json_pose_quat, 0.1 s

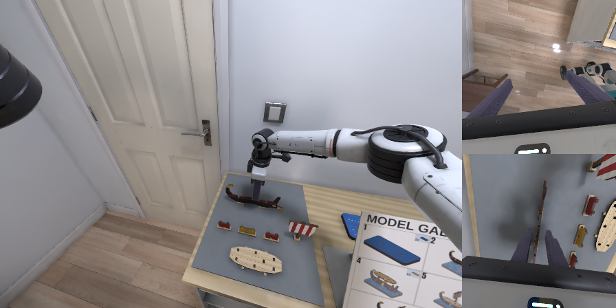R 579 -163 92, 0 0 -100, -93 36 0, 30. L 329 501 368, 0 0 -100, 0 -100 0, 128. Base. Camera 158 -10 593, 82 -9 -57, -11 -99 0
{"right": {"position": [0.579, -0.163, 0.092], "rotation": [0.001, 0.567, -0.824, 0.000], "gripper": 0.030}, "left": {"position": [0.329, 0.501, 0.368], "rotation": [0.000, -1.000, 0.000, 0.000], "gripper": 0.128}, "base": [0.000, 0.000, 0.000]}

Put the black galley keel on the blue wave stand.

{"right": {"position": [0.584, -0.151, 0.073], "rotation": [-0.001, 0.573, -0.820, 0.002]}}
